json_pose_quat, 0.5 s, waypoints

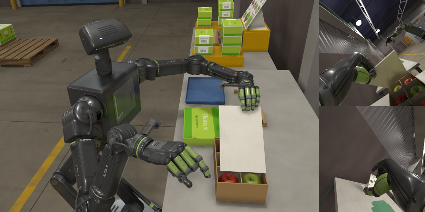R 531 -400 1188, 74 -16 -65, 63 -14 76, 38, tips 15 10 125, 15 83 125, 6 44 75, -10 40 66, -21 39 59. L 568 116 1097, 25 -81 -53, -5 54 -84, 0, tips 16 -41 123, 21 -56 125, 4 -54 123, -12 -52 121, -27 -54 110. Base. Camera 683 -902 1693, -37 78 -50, 92 40 -5
{"right": {"position": [0.531, -0.400, 1.188], "rotation": [0.324, 0.707, 0.570, 0.265], "gripper": 0.038, "thumb": [0.015, 0.010, 0.125], "index": [0.015, 0.083, 0.125], "middle": [0.006, 0.044, 0.075], "ring": [-0.010, 0.040, 0.066], "little": [-0.021, 0.039, 0.059]}, "left": {"position": [0.568, 0.116, 1.097], "rotation": [0.099, -0.080, 0.872, -0.473], "gripper": 0.000, "thumb": [0.016, -0.041, 0.123], "index": [0.021, -0.056, 0.125], "middle": [0.004, -0.054, 0.123], "ring": [-0.012, -0.052, 0.121], "little": [-0.027, -0.054, 0.110]}, "base": [0.000, 0.000, 0.000]}

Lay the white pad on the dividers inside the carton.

{"right": {"index": [0.015, 0.083, 0.126]}, "left": {"position": [0.568, 0.106, 1.087], "rotation": [0.101, -0.059, 0.872, -0.474], "thumb": [0.015, -0.050, 0.120], "index": [0.020, -0.046, 0.121], "middle": [0.004, -0.050, 0.121], "ring": [-0.012, -0.050, 0.120]}}
